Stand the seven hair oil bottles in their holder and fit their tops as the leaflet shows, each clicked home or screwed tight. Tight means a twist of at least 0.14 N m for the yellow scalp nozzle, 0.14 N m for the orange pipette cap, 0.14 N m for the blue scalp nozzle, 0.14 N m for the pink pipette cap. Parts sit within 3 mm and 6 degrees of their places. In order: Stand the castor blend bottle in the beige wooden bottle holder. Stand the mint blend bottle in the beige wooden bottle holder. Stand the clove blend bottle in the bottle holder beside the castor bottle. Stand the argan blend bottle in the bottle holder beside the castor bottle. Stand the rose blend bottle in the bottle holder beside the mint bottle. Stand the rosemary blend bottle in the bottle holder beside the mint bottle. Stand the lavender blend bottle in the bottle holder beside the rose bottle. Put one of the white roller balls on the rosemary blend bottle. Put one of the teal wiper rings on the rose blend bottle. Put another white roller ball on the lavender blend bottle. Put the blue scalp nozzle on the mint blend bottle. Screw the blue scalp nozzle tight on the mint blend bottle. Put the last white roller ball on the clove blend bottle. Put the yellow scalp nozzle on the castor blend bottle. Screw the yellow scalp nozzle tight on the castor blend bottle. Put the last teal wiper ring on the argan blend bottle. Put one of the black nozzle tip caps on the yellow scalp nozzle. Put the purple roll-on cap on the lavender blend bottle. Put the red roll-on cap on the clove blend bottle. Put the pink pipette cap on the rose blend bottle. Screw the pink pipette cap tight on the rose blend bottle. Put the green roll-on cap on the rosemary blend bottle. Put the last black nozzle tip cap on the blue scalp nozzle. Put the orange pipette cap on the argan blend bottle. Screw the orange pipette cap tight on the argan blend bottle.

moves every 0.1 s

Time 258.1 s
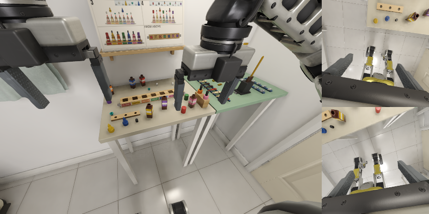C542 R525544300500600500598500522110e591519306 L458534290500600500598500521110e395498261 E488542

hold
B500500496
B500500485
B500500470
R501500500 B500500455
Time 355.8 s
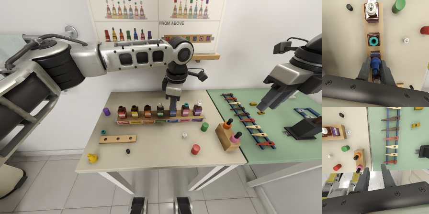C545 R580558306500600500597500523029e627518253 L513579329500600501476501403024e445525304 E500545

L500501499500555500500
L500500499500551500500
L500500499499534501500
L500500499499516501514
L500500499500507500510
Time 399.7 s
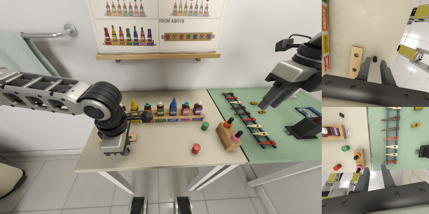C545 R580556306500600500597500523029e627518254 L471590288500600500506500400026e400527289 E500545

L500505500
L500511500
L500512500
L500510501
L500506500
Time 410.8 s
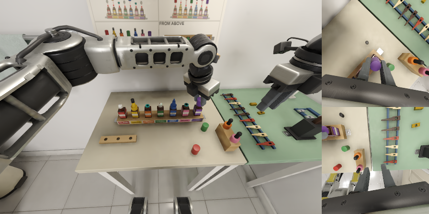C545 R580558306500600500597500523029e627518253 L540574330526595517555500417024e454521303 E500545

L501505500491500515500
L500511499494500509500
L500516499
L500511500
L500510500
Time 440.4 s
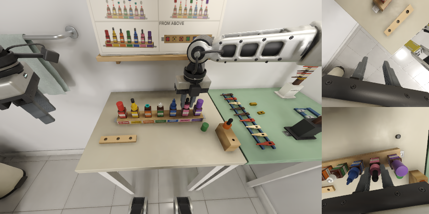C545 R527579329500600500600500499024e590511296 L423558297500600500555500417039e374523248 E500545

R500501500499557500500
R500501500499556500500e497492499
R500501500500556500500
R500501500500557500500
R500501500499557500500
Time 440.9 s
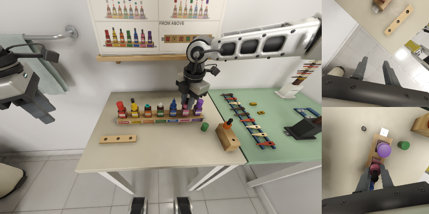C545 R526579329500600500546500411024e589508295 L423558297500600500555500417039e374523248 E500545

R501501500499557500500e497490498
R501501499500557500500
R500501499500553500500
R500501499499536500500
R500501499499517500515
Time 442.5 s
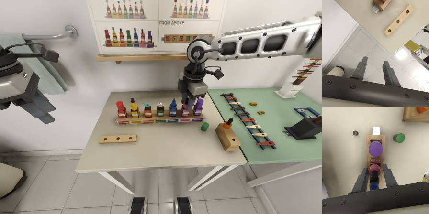C545 R527579329500600500542500409035e589508295 L423558297500600500555500417039e374523248 E500545

R500501501500446500500e502505501
R500500500500447500500
R500500500501447500500
R500500500501450500500
R500500500500466500500
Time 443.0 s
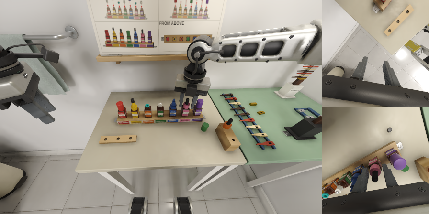C545 R526579329499600500599501486035e590512296 L423558297500600500555500417039e374523248 E500545

R500500500500484499500
hold
R500500500500499500500
R500500500500500500478
hold
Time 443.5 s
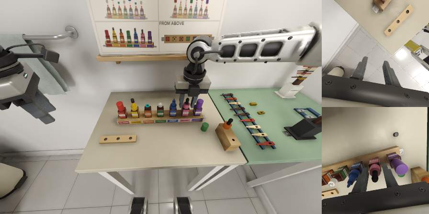C545 R527579329500600500600500501035e590512296 L423558297500600500555500417039e374523248 E500545

hold
hold
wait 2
R500500500500522500500e499495499
R500500500500544501500
R500500500500551500500
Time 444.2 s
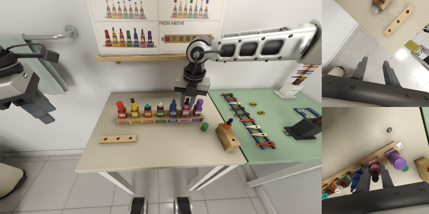C545 R527579329500600500595500468024e590511295 L423558297500600500555500417039e374523248 E500545

R500500500500551500500e498493499
R500501500500551500500
R500501500500552500500
R500501500500552500500e498492498
R500500500500552501500
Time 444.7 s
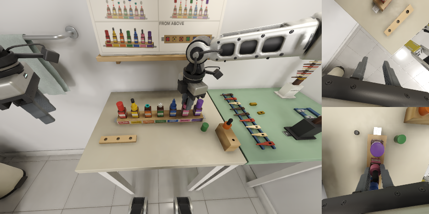C545 R526579329500600500536500407024e588507295 L423558297500600500555500417039e374523248 E500545

R500501500500551500500
R500501500500548500500e496492499
R500500500500533500500
R500500499500516500500
R501500499500510500500
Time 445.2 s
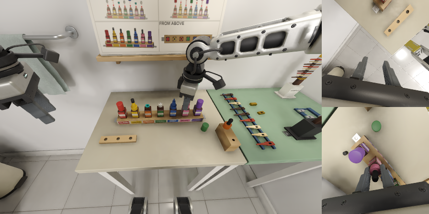C545 R526579329500600500458500409025e587504294 L423558297500600500555500417039e374523248 E500545

R501500499500509500500
R501500499499506500500
hold
hold
R500500499500500500514
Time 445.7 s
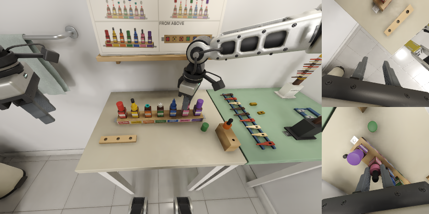C545 R527579329500600500451500413025e587504294 L423558297500600500555500417039e374523248 E500545

R500500499500500500510
hold
hold
R500500501
hold
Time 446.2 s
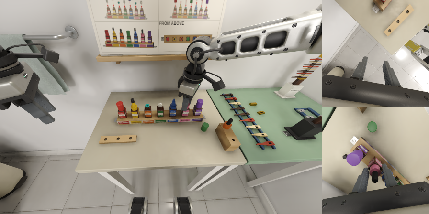C545 R527579329500600500451500413035e587504294 L423558297500600500555500417039e374523248 E500545

hold
R500500500500496500500
R500500500500492500500
R500500500500492500500
R500500500500494500500
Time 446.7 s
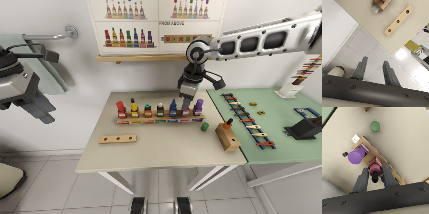C545 R527579329500600500459500409035e587504294 L423558297500600500555500417039e374523248 E500545

R500500500500496500500
hold
hold
R500500500500500500478
hold
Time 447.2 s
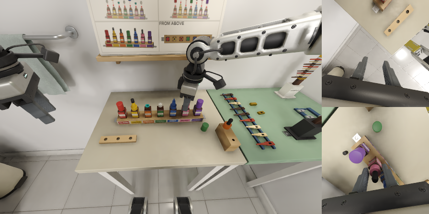C545 R527579329500600500462500408035e587505294 L423558297500600500555500417039e374523248 E500545

hold
hold
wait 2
R500500500500505500500
R500500500500509500500
R500500500500509500500
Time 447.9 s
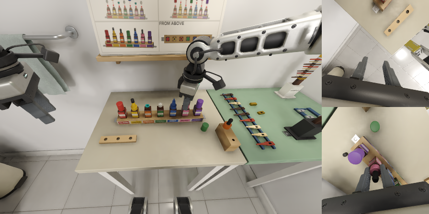C545 R527579329500600500455500411025e587504294 L423558297500600500555500417039e374523248 E500545

R500500500500507500500
hold
hold
R500500500500501500515
R500500500500501500510
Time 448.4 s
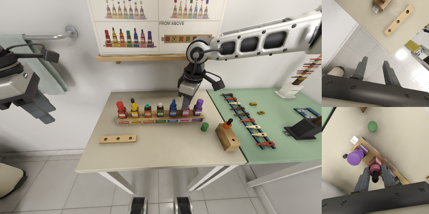C545 R527579329500600500451500413029e587504294 L423558297500600500555500417039e374523248 E500545

hold
hold
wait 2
R500490500
R501478499500500500504
R504466497e504483490
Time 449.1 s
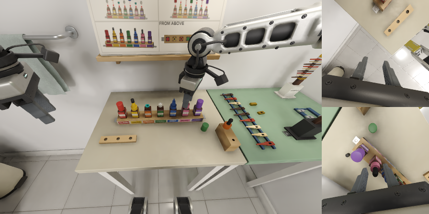C545 R527573329500600500451500413039e588502293 L423558297500600500555500417039e374523248 E500545

R508463493500499500500
R518481482500498500500
R527504473499498499500
R529519470499498499500
R527527472500498500500
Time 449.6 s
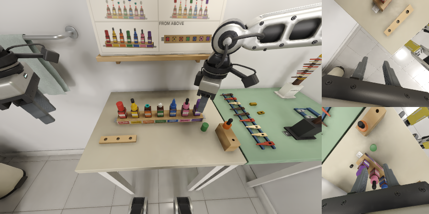C545 R539571317500600500454500411039e599500284 L423558297500600500555500417039e374523248 E500545

R523534480
R518538489499499500500
R511533497499499500500e505512501
R505524502500499500500
R502512502 L500500500
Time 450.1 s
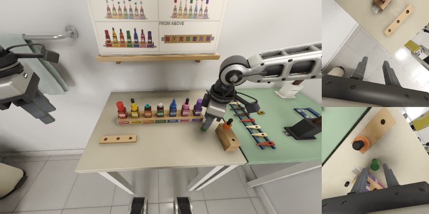C545 R546587313500600500455500411039e607507282 L423558297500600500555500417039e374523248 E500545

hold
R500500500
hold
R500501500
R500507500
R500514500
R500516501
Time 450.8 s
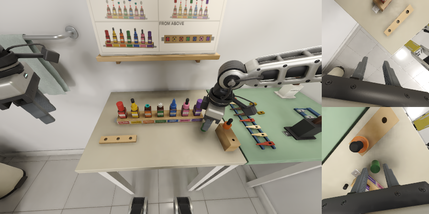C545 R546591313500600500455500411039e606509283 L423558297500600500555500417039e374523248 E500545

R500514500
R500509500
hold
hold
R500500500500500500461
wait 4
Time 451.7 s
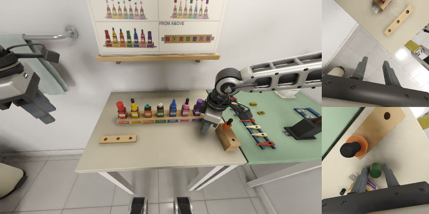C545 R546595313500600500455500411039e606511284 L423558297500600500555500417039e374523248 E500545

hold
hold
hold
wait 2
R494490500501498502500
R485480499502496505500
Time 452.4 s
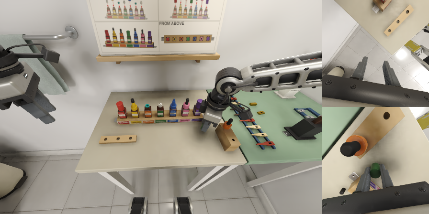C545 R545593313499600500456500410024e606510284 L423558297500600500555500417039e374523248 E500545

R471474498504493509500
R459472499505491512500e493490502
R454471501504490511500
R454470504503491508500
R457470508502493504500
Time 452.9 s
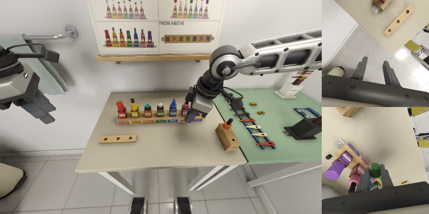C545 R524577313481598506471500404024e600505287 L423558297500600500555500417039e374523248 E500545

R458471513501494502500
R459477520500494503500
R461485525501496504500
R471494525501498505500e478503512
R481501521501499506500e488506508
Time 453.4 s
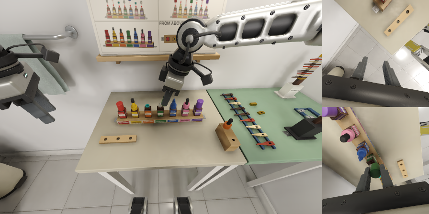C545 R503567324475597505480499402024e584503295 L423558297500600500555500417039e374523248 E500545

R492503513
R498501505
hold
R500500500501500500500
hold
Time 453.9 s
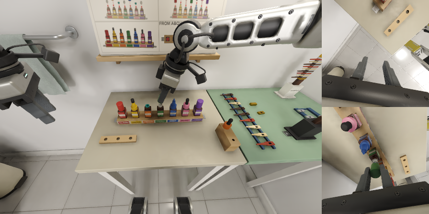C545 R500568327472596505480500402024e582504296 L423558297500600500555500417039e374523248 E500545

hold
R501505499
R501510499
R501512500
R501511500
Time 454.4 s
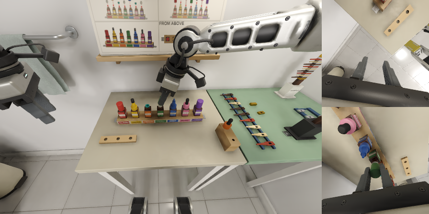C545 R501571327471596506480500402024e582506297 L423558297500600500555500417039e374523248 E500545

R501507500
R500504500
R498502500
R496501500499500499500
R497501501498500492500
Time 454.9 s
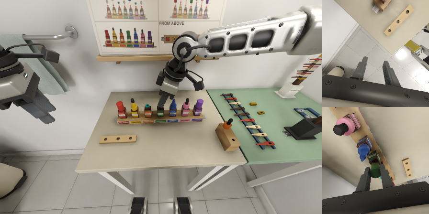C545 R500573327472596505480500402024e581507298 L423558297500600500555500417039e374523248 E500545

R498501501497500485500
R498502500496500482500
R499505500496500482500
R500511500498500489500
R500516500
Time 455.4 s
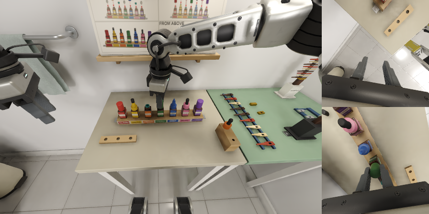C545 R500576327500600500480500402024e565504301 L423558297500600500555500417039e374523248 E500545

R501512500
hold
hold
hold
R501505500500500499515
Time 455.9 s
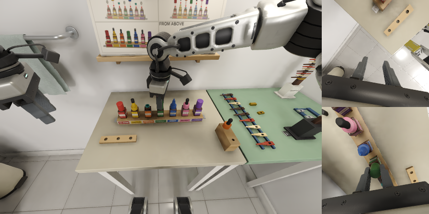C545 R499577328499600500480500402024e565505301 L423558297500600500555500417039e374523248 E500545

R501501500
hold
R500496499500500501487
R500486499
R503476499500500501500
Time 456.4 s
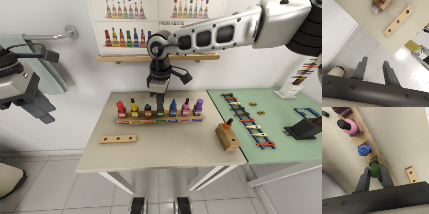C545 R500575327500600500480500402026e565504300 L423558297500600500555500417039e374523248 E500545

R513467496501501505500e524483488
R525463494502502510500e544483482
R535466495503503514500
R540476500504503517500
R542492508505504519500
